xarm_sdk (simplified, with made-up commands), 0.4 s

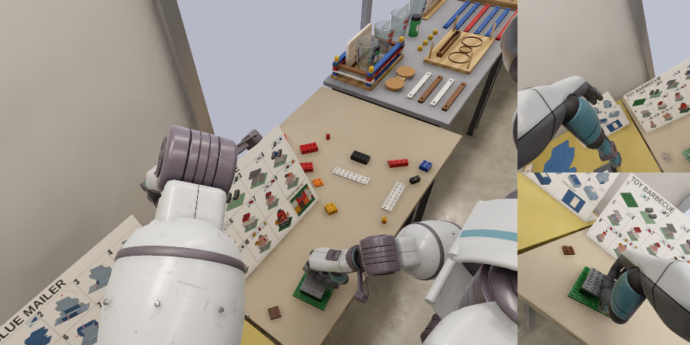R 385 100 31, 7 2 -100, 99 14 7, 0, tips 24 48 129, 28 66 132, 9 54 87. L 519 328 506, 0 0 -100, -100 0 0, 119, tips 22 14 152, 30 -130 154, 6 -130 154. Base. Camera 110 518 1052, 50 -46 -74, -76 -64 -12
right.set_servo_cartesian([384.9, 100.1, 31.0, 175.9, -0.5, 98.2])
right.set_gripper_position(0)
right.move_thumb(24.2, 48.5, 129.4)
right.move_index(28.2, 65.6, 131.5)
right.move_middle(8.8, 54.1, 86.6)
left.set_servo_cartesian([518.9, 327.6, 505.9, -179.7, 0.2, -90.1])
left.set_gripper_position(850)
left.move_thumb(21.5, 13.5, 151.9)
left.move_index(29.9, -129.7, 153.6)
left.move_middle(5.8, -130.2, 154.5)
base.move(0.0, 0.0, 0.0)

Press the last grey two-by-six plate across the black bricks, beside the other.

right.set_servo_cartesian([385.3, 99.3, 12.5, 176.3, -0.1, 98.3])
right.set_gripper_position(1)
right.move_thumb(25.2, 49.5, 130.7)
right.move_index(28.3, 64.9, 132.9)
right.move_middle(8.8, 54.0, 80.3)
left.set_servo_cartesian([520.4, 328.2, 505.6, -179.8, 0.2, -90.1])
